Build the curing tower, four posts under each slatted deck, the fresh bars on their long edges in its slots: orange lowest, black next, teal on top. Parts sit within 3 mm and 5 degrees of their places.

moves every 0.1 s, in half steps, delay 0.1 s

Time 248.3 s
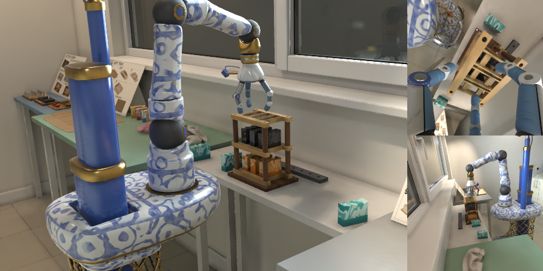C516 R536586654501600502578498562084t500450647i543525646m457525646e478506598

R434504588497446501500t500488499i510505500m490506500
R429534595497440501500t500491500
R431546591500438500500
R433554586500438500500
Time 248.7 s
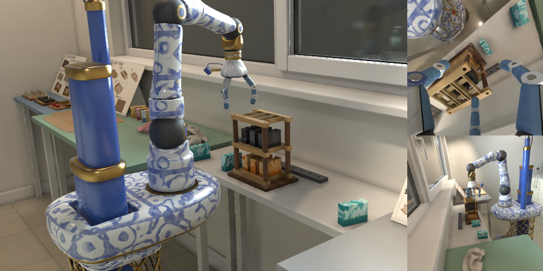C516 R524587669501600500553500585104t500440646i551530647m449530647e478507604

R435558586500438500500i501501500e489516567
R435562586502438501500
R435564584502438501500
R439570581500438500500
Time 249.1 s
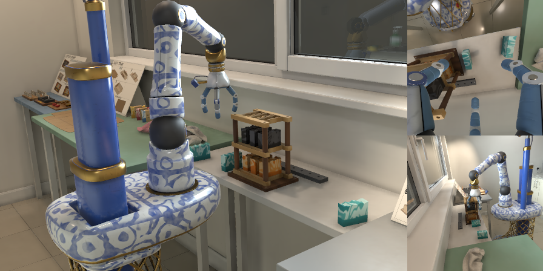C516 R510599687500600500510500600107t500438647i553531646m447531646e476510618

R439576580500440500500
R444582573502444501500
R453584561502452501500
R469576542502470501500
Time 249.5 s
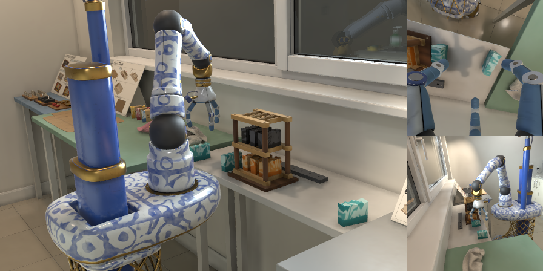C516 R495617705500600499463501593108t500438647i554531647m447531646e475517634

R485562522502486501500
R495540507
R499520504
hold
